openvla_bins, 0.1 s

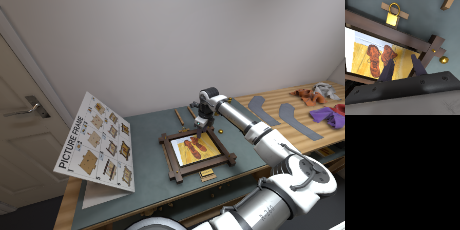R 153 95 682, 0 78 62, 64 -48 60, 46. Base. Camera 1428, 0 -77 -64

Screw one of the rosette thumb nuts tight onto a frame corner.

144 123 134 129 118 119 108 128 128 128
